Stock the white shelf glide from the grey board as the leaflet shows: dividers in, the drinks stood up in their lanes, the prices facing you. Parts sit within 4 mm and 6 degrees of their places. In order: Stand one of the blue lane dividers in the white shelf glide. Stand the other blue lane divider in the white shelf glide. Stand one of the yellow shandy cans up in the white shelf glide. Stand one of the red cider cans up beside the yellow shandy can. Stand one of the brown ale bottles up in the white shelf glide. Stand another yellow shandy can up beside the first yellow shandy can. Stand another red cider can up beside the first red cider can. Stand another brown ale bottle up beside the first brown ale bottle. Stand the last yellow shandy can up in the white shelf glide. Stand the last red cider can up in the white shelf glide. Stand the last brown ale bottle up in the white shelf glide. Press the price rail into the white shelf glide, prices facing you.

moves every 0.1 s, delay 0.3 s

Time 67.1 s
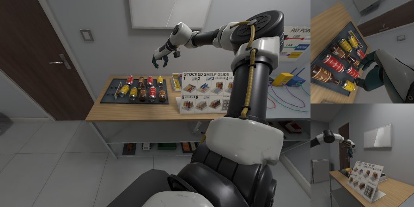C545 R510577418511591541401508509027t515526624i524568625m506568626r490540566l479539560e565520330 E460543

R479483499508499511500
R477480499509500513500
R478477499510501515500
R480475499510502515500
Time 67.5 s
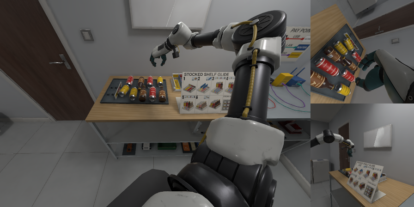C545 R505574419503589546400499507027t515526624i524568625m506568626r490540566l479539560e566520330 E460543

R483475499510505514500
R487478498509507513500
R491482496507509511500
R497488494504511508500
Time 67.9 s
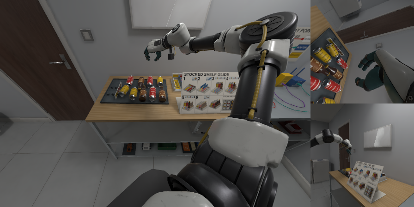C545 R495565420487581557403479507027t515526624i524568625m506568626r490540566l479539560e569520328 E460543

R501495491502512505500
R504503487499512502500e515508494
R507510481496511498500
R508524473491510493500
